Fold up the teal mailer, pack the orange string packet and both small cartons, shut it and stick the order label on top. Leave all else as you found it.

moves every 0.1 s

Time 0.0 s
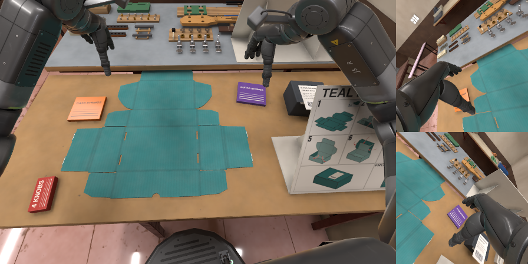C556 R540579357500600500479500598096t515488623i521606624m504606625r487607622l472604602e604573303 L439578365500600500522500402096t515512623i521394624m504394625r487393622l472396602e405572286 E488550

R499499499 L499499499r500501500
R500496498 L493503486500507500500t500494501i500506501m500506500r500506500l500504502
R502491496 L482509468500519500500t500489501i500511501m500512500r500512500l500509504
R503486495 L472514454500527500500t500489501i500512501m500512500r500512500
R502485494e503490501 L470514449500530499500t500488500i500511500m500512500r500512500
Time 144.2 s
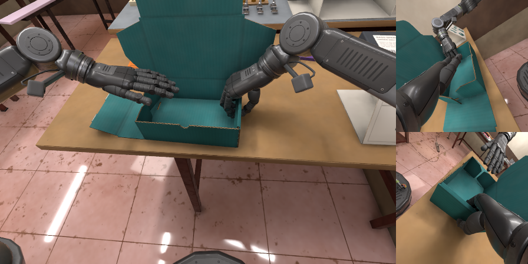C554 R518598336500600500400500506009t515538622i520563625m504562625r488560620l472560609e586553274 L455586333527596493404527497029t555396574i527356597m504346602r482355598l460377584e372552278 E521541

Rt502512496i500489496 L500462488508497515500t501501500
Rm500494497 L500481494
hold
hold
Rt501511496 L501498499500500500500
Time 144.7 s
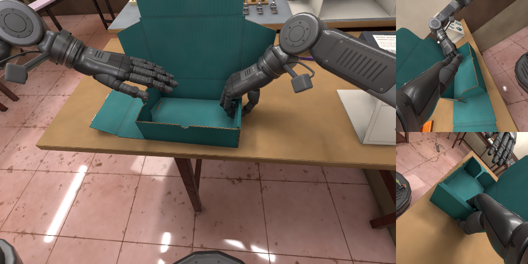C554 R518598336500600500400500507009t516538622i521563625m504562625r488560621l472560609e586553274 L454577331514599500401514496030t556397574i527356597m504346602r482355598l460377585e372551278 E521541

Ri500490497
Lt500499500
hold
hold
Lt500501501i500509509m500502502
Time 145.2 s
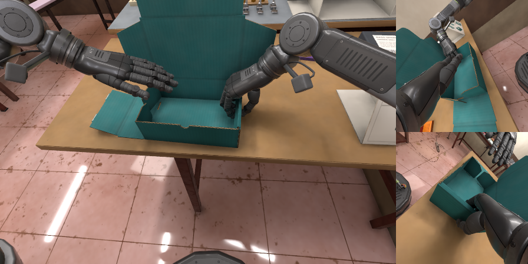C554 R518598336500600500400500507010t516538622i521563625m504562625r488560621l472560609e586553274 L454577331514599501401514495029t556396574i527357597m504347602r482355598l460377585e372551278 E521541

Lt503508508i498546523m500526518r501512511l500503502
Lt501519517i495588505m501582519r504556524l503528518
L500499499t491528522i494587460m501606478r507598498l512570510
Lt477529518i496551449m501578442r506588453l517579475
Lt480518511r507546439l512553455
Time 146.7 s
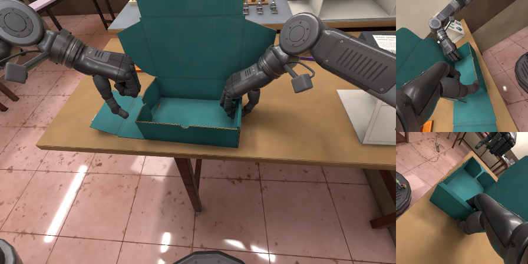C554 R518598336500600500400500507010t516538622i521563625m504562625r488560621l472560609e586553274 L454577331514599501401514495000t554466618i520459564m505460564r490463558l478463556e372551278 E521541

Lt506521501
Lt506521499
Lt506521497
Rt501510497i499489496m501493497r500498499l500499500 Lt506521495
Lt506521493
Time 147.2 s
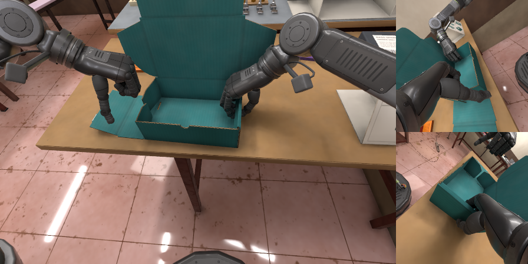C554 R518598336500600500400500507010t516537623i521563625m504561625r488560620l472560609e586553274 L454577331514599501401514495024t564499616i520459564m505460564r490463558l478463556e372551278 E521541

Lt506520491
L504499498t505520489
L516500494500502499500t505515490
L529501491500504498500t505509491e509506515
Rt501512496i500490497m500495498r500500501 L535501490500504497500t506505493e511507518
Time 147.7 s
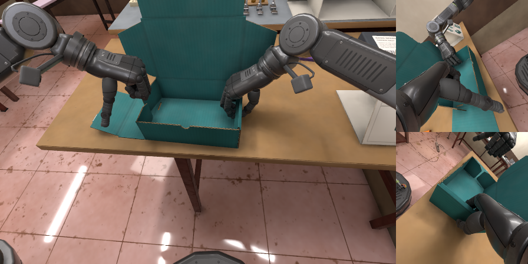C554 R518598336500600500400500507010t516537623i521562625m505561625r488559620l472559609e586553275 L462578329516599500401516499051t574526601i520459564m505460564r490463558l478463556e374553282 E521541

L535501490500504497500t504503494
L535502490500504497500
L535500491500504497500t503503495
L535501490500504497500t502501498
L535501490500503497500t502500499
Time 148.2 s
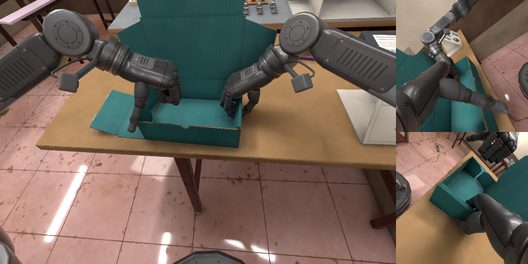C554 R518598336500600500400500507010t516537623i521562625m505561625r488560621l472559609e586553274 L478578325520598498402520505053t579528595i520459564m505460564r490463558l478463556e381557292 E521541

L535501490500503497500t502500499
L535501490500504497500t504499497
L535502490500504497500t506499495
L535502490500503497500t505500495e523506518
L535503491501502498500
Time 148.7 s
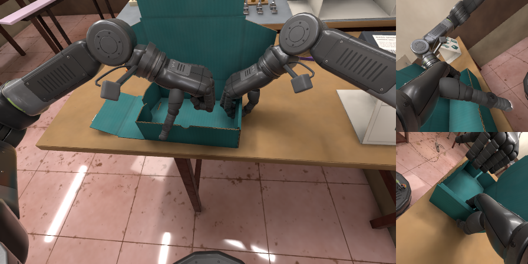C554 R518598336500600500400500507010t516537623i521562625m505561625r488560621l472559609e586553274 L498580320525597496404525511052t586526590i520459564m505460564r490463558l478463556e392563302 E521541

L535504492501502499500t504499497
L535507493t504499497
L533507495t505499496
L526512495t506499494
L517515496t506500492
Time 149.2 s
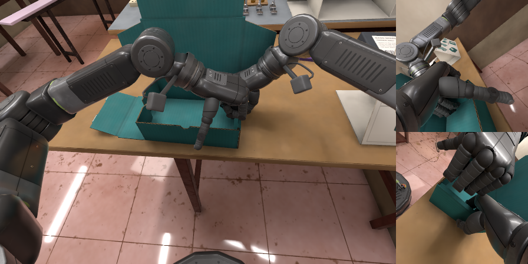C554 R518598336500600500400500507010t516537623i521562625m505561625r488560621l472559609e586553274 L513586317525597496404525513045t594520587i520459564m505460564r490463558l478463556e405566310 E521541

L507511498t506501490
Rm500494497r500499500 L502503499t505501493
L500499499
Lt501501497
Lt503504491
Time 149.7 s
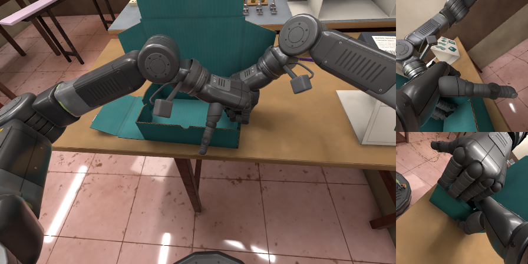C554 R518598336500600500400500507010t516537623i521562625m505561624r488559621l472559609e586553275 L515588317526597497404526513043t601517579i520459564m505460564r490463558l478463556e407568310 E521541

L501500499
L501503500t501501497
L501507500500499500500t501500498
L500509499t502499498
L500509498
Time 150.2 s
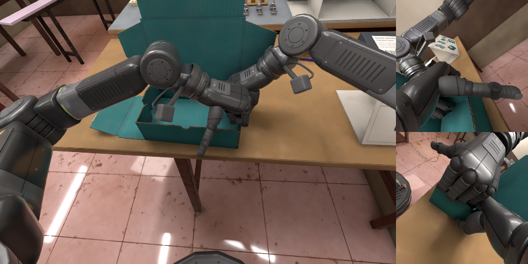C554 R518599336500600500400500507009t516537623i521562625m505561624r488559621l472559609e586553275 L515590318526597497404526512044t604519572i520459564m505460564r490463558l478463556e406569310 E521541

Rr500498499 L499509499t502499498
L498512499t504498494
L498514498t504498493m500500501
Rm500497499l501499500 L497515498t504498493
Rt501511497 L497517498
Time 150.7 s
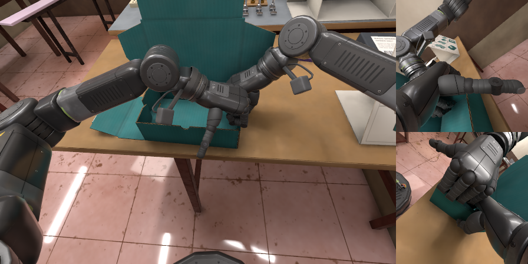C554 R518599337500600500400500507005t515538623i521559624m505558623r487558620l472559609e586553275 L515592319527596498405527512041t610515564i520459564m505458561r490463558l478463556e405570310 E521541

L497517498498501499500
Rl500499500 L498516498497501495500e491508493
Rt501512496i500492498m500496499 L498516498497500493500m500501502e489510491
Rl500499500 L498516498497500493500
Rl500499500 L498516498497500495500
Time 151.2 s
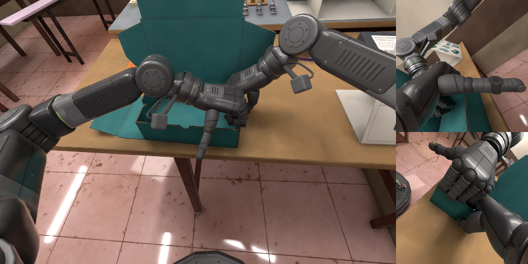C554 R518598337500600500400500507005t515538623i521559625m504558624r487558620l473558609e586553275 L515592319537593497408537512041t611514563i520459564m505457561r490463558l478463556e402572307 E521541

Rt502513496i499491497m500495498l500499500
Rl500499500 L498516498498500500500
Rt502514495l500499500 Lm500501501
Ri500490497m500495498l500499500
Rt501510497i500493498m500496499 L498513498498500503500
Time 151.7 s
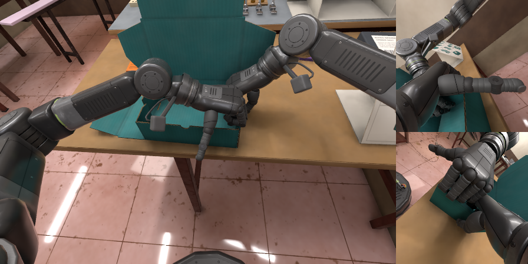C554 R518598337500600500400500507004t515538624i521558625m504557624r487558620l472556609e586553275 L515592319541591497409541512042t611514563i520459564m505456561r490463558l478463556e401573306 E521541

Rt500503499i500498499m500499499 L499505498498500505500
Rt500499500i499501500m500501500r500501500l500501500 L499495498499500507500
Rt500499500i500502500m500502500r500502500l500503500 L497482498500500508500
Rt500499500i500502500m500502500r500503500l500504500 L492471499501499509500
Rt500498500i500502500m500503500r500503500l500504500 L478471500501497509500
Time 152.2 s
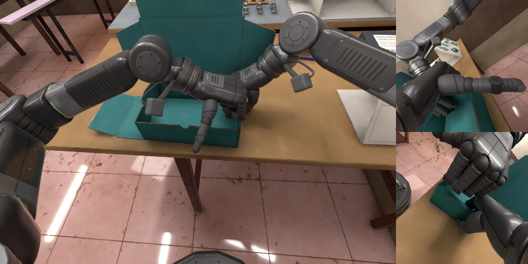C554 R518598336500600500400500506010t515536624i521561625m504560624r487560620l472559609e586553274 L512584318528596497405528511041t611514563i520459564m505458562r490463558l478463556e403568308 E521541

Rt500493500i500506500m500506500r500507501l500508500 L463478502500494508500
Rt500487500i500511500m500512500r500511501l499513500 L453485504499492506500
R501496499t500483500i500516500m500515500r500515501l498518500 L450489505499491505500e463482474
R501480499t500481500i500518500m500517501r500513501l500516500 L449491506500491506500
R501462499t500485500m500513501r500513500l501514500 L449490506500491506500
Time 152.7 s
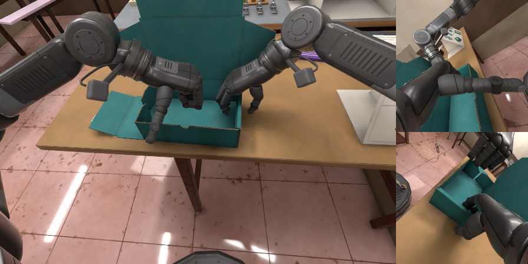C554 R518593336500600500400500507050t515515624i521581625m504579625r487578622l471581610e586551274 L487578321518598500402518497041t611514563i520459564m505458562r490463558l478463556e387558298 E521541

R499450499500500499500r500509500l502508500 L449490505500491505500
R492452497499502497500e488469504 L450491505499491505500
R473465494499507490500l500501500 L450491505499491506500
R458483492498511485500m500501500 L449491505499490506500
R458503492498511485500 L449493504499487507500
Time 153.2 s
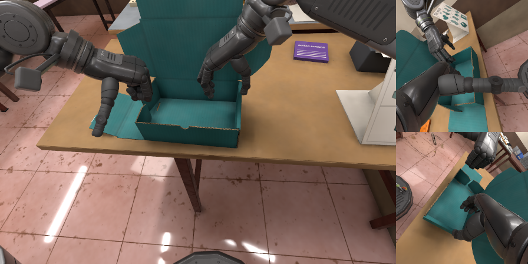C554 R507576334515599497403515517061t515509624i521584625m504584625r487585622l472587610e577536278 L460574324509600501403509479041t611514563i520459564m505458562r490463558l478463556e373550280 E521541

R469518493499509489500 L449494504498484507500
R485530495500505494500 L453495503497482508500
R496535497e497513503 L456496501496481508500
R501538498e502517502 L456497501496481508500
R501535498e502519502 L455497501496481507500
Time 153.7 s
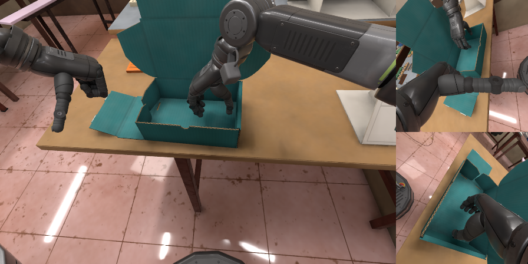C554 R501593332522597495405523523061t515509624i521585625m504585625r487585622l472587610e571539280 L435572325496600495414495449041t611514563i520459564m505458562r490463558l478463556e366543263 E521541

R500530498e500517502 L456497501497481507500e495494477
R501523499500500500500 L460497500497482507500
R501512499 L476498499498489505500
hold
hold
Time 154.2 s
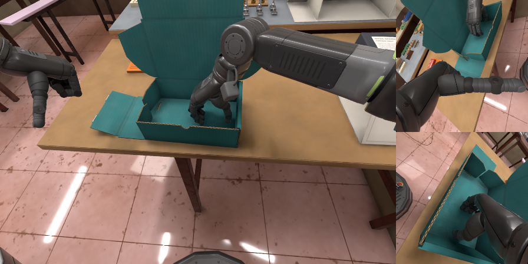C554 R501599333521598495405521523059t515509624i521582625m504583625r487585622l472587610e572544281 L421572326490599490427486433041t611514563i520459564m505458562r490463558l478463556e365541255 E521541

Ri500503500
Ri500504501m500503500
Ri500505501
Lt499501500
Ri501506501m500503501 Lt491507511i501500515m500501507r500500502
Ri501507501 Lt470516529i502479545m500492531r499499519l501503506
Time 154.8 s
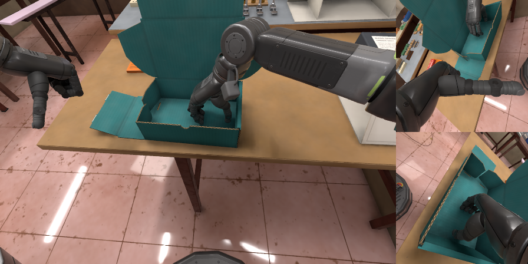C554 R501599333520598495405521523060t515509624i521582625m504585625r487585622l472587610e572544281 L422572326490599490427486433044t605519570i521460574m505459567r490463560l479464556e365541256 E521541

L500499500t445519537i502441551m500460550r497476549l499493534
Ri500508500 Lt425515530i501420527m499423539r496430551l494455549
Lt439507514i499434498m499425514r497410524l493417525
Lt463501503r500433497l494425496
Ri500509500 Lt484499500i499487493m500480493l495459482
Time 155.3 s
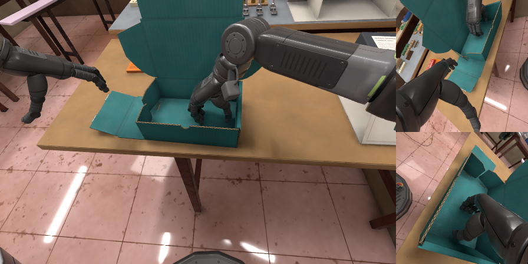C554 R501599333520598495405521523060t515509624i521582626m504585625r487585622l472587610e572544281 L421572326490599490427486433096t522537607i521375610m504378612r487379610l471391598e365541256 E521541

Lt495500500m500491496r501491494l499487489
Ri501510499m499502500 Lt501500500r500496497l499493493
Ll499495494
Ll499497496
Ri500511500m499501501 L502499501t495500499
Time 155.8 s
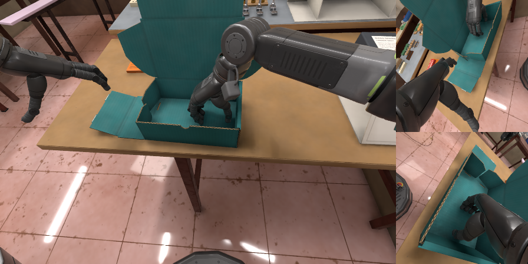C554 R501599333520598495405521523061t515509624i521583625m504586625r487585622l472587610e572544281 L421572326490599490427486433096t519537607i521371607m504369608r487369604l469375583e365541255 E521541

L509504514495500503500t496500499
L517509529490499505500
Ri501511500 L522515538488499507500l500500501
Rm500500501 L522518538488499507500
L519527526489500507500l500499500
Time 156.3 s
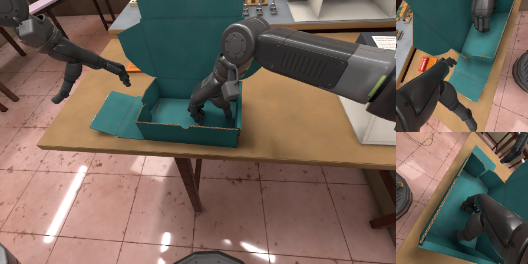C554 R501599333520598495405521522061t515509624i521583625m504585625r487585622l472587610e572544281 L429578340482595473430468436096t515536606i521371607m504369608r487369604l469375584e373551281 E521541

Ri501512500m499500501 L516535513492500506500
L518534498496498506500
Ri501513499 L524526488500495505500
Ri500513499 L532516481502490506500l500499499
L537506480502485506500
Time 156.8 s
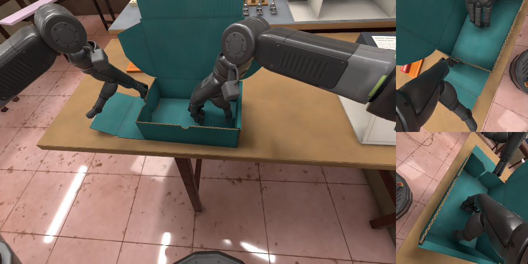C554 R501599333520598495405521522061t515509624i521584625m504585625r487585622l472587610e572544281 L441592337475591466441458431096t515536606i521371607m504369608r487369604l469375584e379557289 E521541

Ri500513499 L541501484501480505500
Rm500500501 L541499490499477503500e524506526
Ri501512500 L540499497497475502500
L538499503496475501500
L533501508497478501500
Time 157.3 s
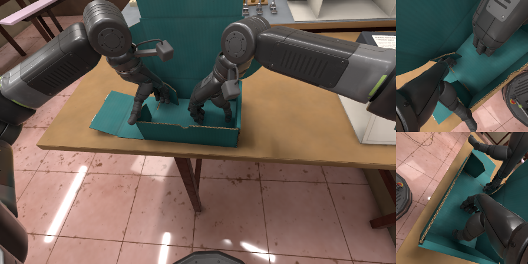C554 R500599333520598495405521522061t515509624i521585626m504585626r487585622l472587610e572544281 L460592334485589456472454416096t515536606i521371607m504369608r487369604l469375583e392561303 E521541

L528501509498482501500e525501519
Ri500512499m500499500 L517500507499488500500
L507499503m501500500
Ri500511499
hold
Lm501499499
hold
Lm502498499
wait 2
